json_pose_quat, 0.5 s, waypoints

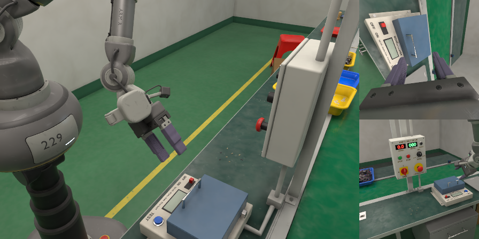R 464 110 218, 68 0 -73, 73 0 68, 60. Camera 771 -321 661, -46 70 -55, 83 55 0
{"arm": {"position": [0.464, 0.110, 0.218], "rotation": [0.258, 0.657, 0.658, 0.261], "gripper": 0.060}}

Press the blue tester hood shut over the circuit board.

{"done": true}
